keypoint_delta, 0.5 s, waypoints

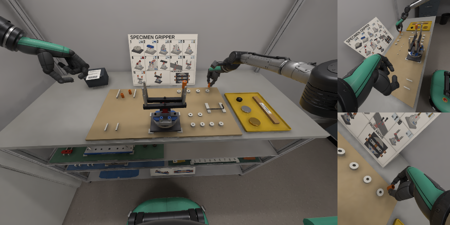R 260 397 600, 0 100 1, -30 -1 95, 2, tips 15 34 124, 16 60 126, 7 43 67, -10 40 60, -21 41 54. L -293 208 318, 25 94 -23, -68 0 -74, 4, tips 18 -33 106, 18 -61 108, 6 -43 74, -10 -40 66, -22 -39 60. Base. Head -3 40. Camera 455, 1 74 67, 100 -1 0

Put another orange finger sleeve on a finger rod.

R500496500499499503502500495t501509497i502491497m500500496r500501498l500501497 L500500500497500497503500504t500500500i500499500m500500500r500500500l500500500
